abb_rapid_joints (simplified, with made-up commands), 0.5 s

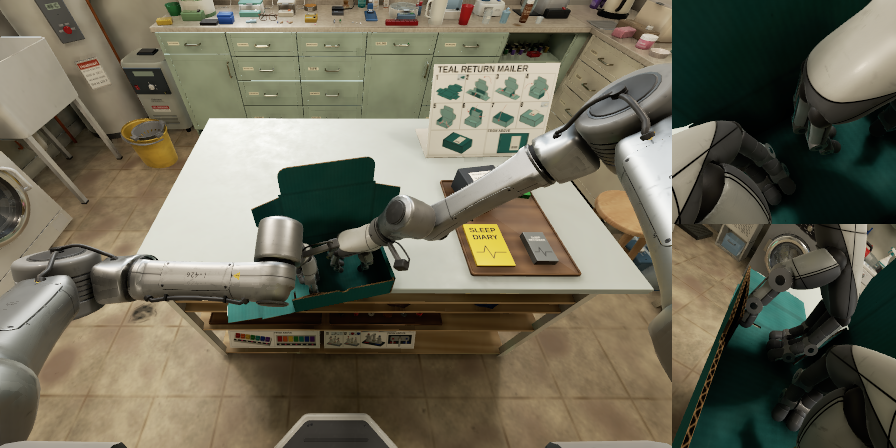R joints 86 42 -127 101 -27 -2 103, 515 -39 820, 6 -2 -100, 14 99 -1, 34, tips 14 26 134, 25 75 135, 6 76 135, -11 77 131. L joints 44 40 -75 129 34 -89 109, 456 51 836, -32 -24 -92, -91 -19 36, 37, tips 15 -26 133, 25 -79 136, 6 -79 136, -11 -79 131. Torso joints 759. Base. Head 0 50. Camera 129 -1 1453, 64 0 -77, 0 -100 0
T_ROB_R: MoveAbsJ [85.5,41.5,-127.3,100.9,-27.1,-1.8,103.4], v10, fine, tool0;
T_ROB_R: g_MoveTo 33.9;
T_ROB_R: Set_thumb [14.4,25.6,134.2];
T_ROB_R: Set_index [24.7,75.3,135.3];
T_ROB_R: Set_middle [6.1,76.1,134.9];
T_ROB_R: Set_ring [-11.5,76.6,131.3];
T_ROB_L: MoveAbsJ [44.5,40.2,-75.1,128.6,34.3,-89.1,109.2], v10, fine, tool0;
T_ROB_L: g_MoveTo 37.0;
T_ROB_L: Set_thumb [14.5,-25.6,133.4];
T_ROB_L: Set_index [24.8,-78.8,135.6];
T_ROB_L: Set_middle [6.2,-78.7,135.7];
T_ROB_L: Set_ring [-11.4,-79.4,131.2];
Set_torso [758.6];
Set_base [0.0,0.0,0.0];
Set_head [0.0,50.1];

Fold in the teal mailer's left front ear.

T_ROB_R: MoveAbsJ [86.1,40.0,-129.0,100.2,-26.6,-2.9,103.9], v20, fine, tool0;
T_ROB_R: g_MoveTo 43.8;
T_ROB_R: Set_thumb [14.3,25.7,134.2];
T_ROB_R: Set_index [25.7,96.6,136.4];
T_ROB_R: Set_middle [6.1,75.5,135.0];
T_ROB_R: Set_ring [-11.4,76.2,130.8];
T_ROB_L: MoveAbsJ [44.0,47.4,-83.8,137.9,7.5,-88.0,102.6], v100, fine, tool0;
T_ROB_L: g_MoveTo 41.0;
T_ROB_L: Set_thumb [14.3,-21.2,134.0];
T_ROB_L: Set_index [24.7,-79.1,135.6];
T_ROB_L: Set_ring [-11.4,-79.3,130.9];
Set_torso [756.1];
